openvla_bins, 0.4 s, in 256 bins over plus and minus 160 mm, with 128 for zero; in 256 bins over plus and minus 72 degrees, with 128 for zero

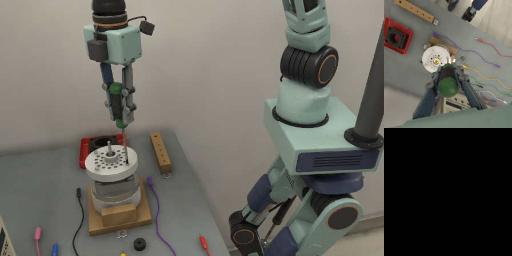R -152 -34 742, 0 87 50, 84 27 -47, 26. Base. Camera 642, 0 -86 -51

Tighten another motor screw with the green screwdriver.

128 127 128 128 58 88 0 128 128 128
